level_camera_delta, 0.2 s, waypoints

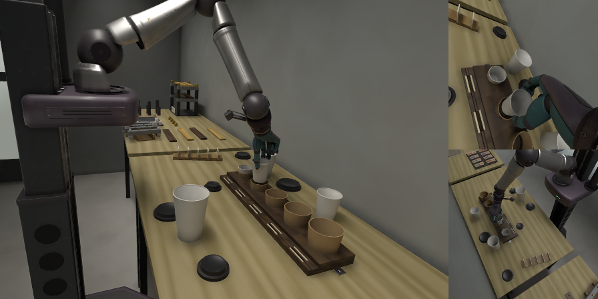R 154 321 892, 6 100 -3, 48 0 88, 57, tips 15 10 124, 23 83 125, 6 82 125, -10 41 60, -22 40 54. Base. Camera 448, 2 30 95, 100 -7 0

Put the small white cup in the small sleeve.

R498538500496500496485t500506499i500498500m500496500l500500500 B500500500
